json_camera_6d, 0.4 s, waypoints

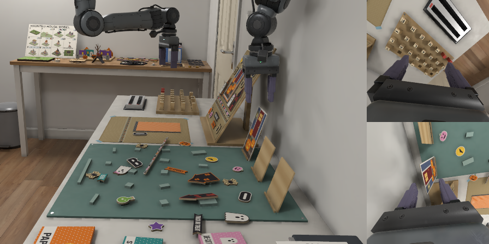R 222 -71 1068, 3 96 29, -100 4 -2, 55. L -69 -262 1641, -4 96 29, -53 -27 81, 94. Base. Camera 1214, 4 -96 -29
{"right": {"position": [0.222, -0.071, 1.068], "rotation": [0.035, 0.288, -0.957, -0.999, 0.039, -0.024], "gripper": 0.055}, "left": {"position": [-0.069, -0.262, 1.641], "rotation": [-0.849, 0.116, -0.515, -0.526, -0.265, 0.808], "gripper": 0.094}, "base": [0.000, 0.000, 0.000]}

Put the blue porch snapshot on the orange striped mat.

{"right": {"position": [0.220, -0.037, 1.078], "rotation": [0.035, 0.287, -0.957, -0.999, 0.038, -0.025], "gripper": 0.040}, "left": {"position": [-0.070, -0.262, 1.641], "rotation": [-0.849, 0.116, -0.515, -0.526, -0.265, 0.808], "gripper": 0.094}, "base": [0.000, 0.000, 0.000]}
